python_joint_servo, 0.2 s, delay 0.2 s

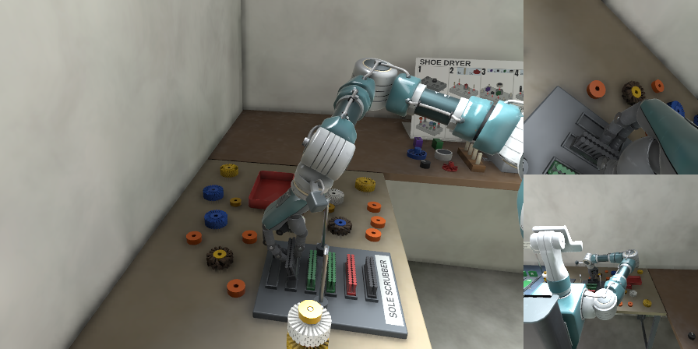R joints 104 27 -104 105 77 -79 80, 518 -7 74, -25 -6 -97, 97 -5 -25, 11, tips 15 35 124, 24 61 125, 7 62 125, -10 42 56, -22 42 51. Torso joints 591. Base. Camera 501 574 538, 12 -88 -45, -99 -14 1
arm.servo_j([1.815, 0.478, -1.814, 1.828, 1.341, -1.384, 1.403])
arm.gripper.move(0.011)
arm.move_thumb(0.015, 0.035, 0.124)
arm.move_index(0.024, 0.061, 0.125)
arm.move_middle(0.007, 0.062, 0.125)
arm.move_ring(-0.010, 0.042, 0.056)
arm.move_little(-0.022, 0.042, 0.051)
torso.move(0.591)
base.move(0.000, 0.000, 0.000)

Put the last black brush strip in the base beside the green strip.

arm.servo_j([1.806, 0.470, -1.847, 1.841, 1.303, -1.358, 1.444])
arm.gripper.move(0.000)
arm.move_thumb(0.018, 0.050, 0.119)
arm.move_index(0.023, 0.053, 0.123)
arm.move_middle(0.006, 0.055, 0.122)
arm.move_ring(-0.011, 0.043, 0.056)
